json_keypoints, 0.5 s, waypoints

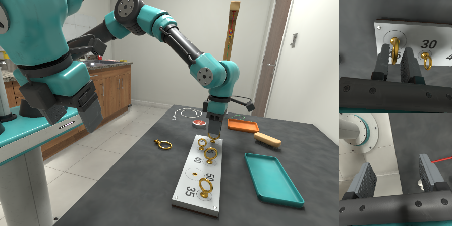R 520 -226 198, 0 39 -92, 100 0 0, 72. L 771 138 72, 0 0 -100, -12 -99 0, 22. Camera 773 -498 331, -24 91 -33, 96 28 6
{"right": {"points": [520.5, -272.8, 308.0, 473.9, -225.5, 197.9, 566.4, -225.9, 197.4]}, "left": {"points": [770.6, 138.1, 191.9, 768.5, 117.5, 71.8, 773.5, 159.0, 71.9]}}

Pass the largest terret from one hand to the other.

{"right": {"points": [520.6, -272.7, 308.0, 474.0, -225.3, 197.9, 566.5, -225.7, 197.4]}, "left": {"points": [762.2, 136.3, 219.3, 762.7, 95.1, 99.4, 761.4, 177.0, 99.2]}}
